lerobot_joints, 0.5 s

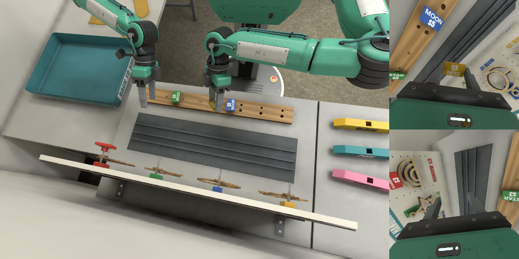R joints 116 68 -113 134 58 -68 -20, 547 -294 195, 67 1 -74, -74 -6 -67, 68. L joints 101 8 -99 115 65 -89 50, 508 -70 152, 56 0 -83, 71 52 47, 51. Torso joints 618. Base. Camera 822 23 837, -29 -20 -94, -21 97 -14
{"right_j1.pos": 116.1, "right_j2.pos": 68.3, "right_j3.pos": -112.7, "right_j4.pos": 134.0, "right_j5.pos": 58.1, "right_j6.pos": -68.1, "right_j7.pos": -20.4, "right_grip.pos": 62, "left_j1.pos": 101.5, "left_j2.pos": 8.3, "left_j3.pos": -98.6, "left_j4.pos": 114.6, "left_j5.pos": 64.8, "left_j6.pos": -89.0, "left_j7.pos": 49.8, "left_grip.pos": 46, "t1.pos": 617.7, "forward.pos": 0.0, "left.pos": 0.0, "turn_left.pos": 0.0}

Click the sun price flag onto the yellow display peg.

{"right_j1.pos": 115.9, "right_j2.pos": 63.1, "right_j3.pos": -113.3, "right_j4.pos": 133.6, "right_j5.pos": 79.9, "right_j6.pos": -74.8, "right_j7.pos": -23.7, "right_grip.pos": 62, "left_j1.pos": 104.1, "left_j2.pos": 20.1, "left_j3.pos": -100.9, "left_j4.pos": 123.6, "left_j5.pos": 49.9, "left_j6.pos": -90.6, "left_j7.pos": 64.2, "left_grip.pos": 37, "t1.pos": 618.0, "forward.pos": 0.1, "left.pos": 0.0, "turn_left.pos": 0.0}
